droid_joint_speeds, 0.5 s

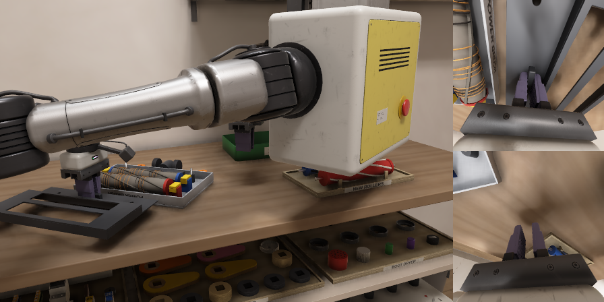R joints 93 17 -96 136 89 -85 99, 275 -15 98, 0 0 -100, 36 -93 0, 16. L joints 75 69 -85 119 81 -85 71, 431 345 41, 0 0 -100, -37 93 0, 9. Torso joints 248. Base. Camera -332 734 352, 64 -72 -27, -75 -66 -3

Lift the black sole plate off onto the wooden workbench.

[0.00, 0.00, 0.00, 0.00, 0.00, 0.00, 0.00, 0.83, -0.08, -0.02, -0.03, -0.03, -0.07, 0.09, 0.00, 0.74, 0.000, 0.000, 0.000, 0.000]
